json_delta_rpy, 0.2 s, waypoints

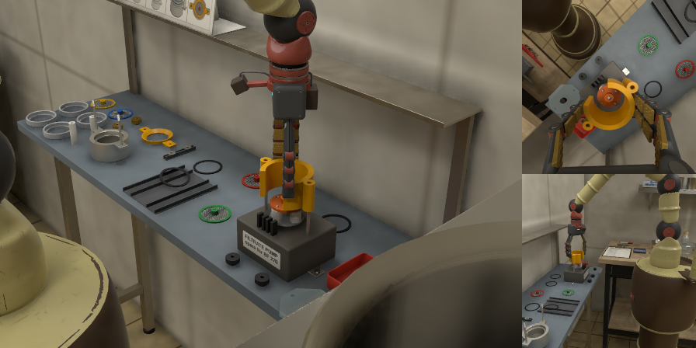R 501 -221 165, 0 0 -100, 88 48 0, 92. Camera -467 -687 748, 78 41 -48, 47 -88 0

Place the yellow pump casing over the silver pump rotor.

{"arm": {"position": {"x": -0.2, "y": -0.4, "z": -4.7}, "rotation": {"roll": 0.0, "pitch": -0.1, "yaw": 0.0}, "grip": 0.66}}
